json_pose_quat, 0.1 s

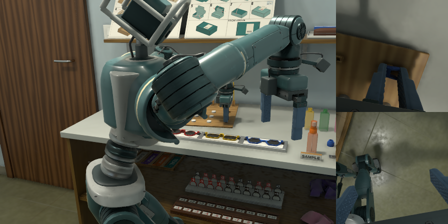R 252 -386 1087, 0 0 -100, -2 -100 0, 110. L 490 358 829, 1 2 -100, -55 -83 -2, 18. Base. Camera -191 -1003 1365, 27 91 -31, 95 -30 -5
{"right": {"position": [0.252, -0.386, 1.087], "rotation": [0.000, -1.000, 0.011, 0.000], "gripper": 0.110}, "left": {"position": [0.490, 0.358, 0.829], "rotation": [0.009, -0.958, 0.288, -0.003], "gripper": 0.018}, "base": [0.000, 0.000, 0.000]}

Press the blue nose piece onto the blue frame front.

{"left": {"position": [0.492, 0.348, 0.852], "rotation": [0.009, -0.957, 0.290, -0.004], "gripper": 0.011}}
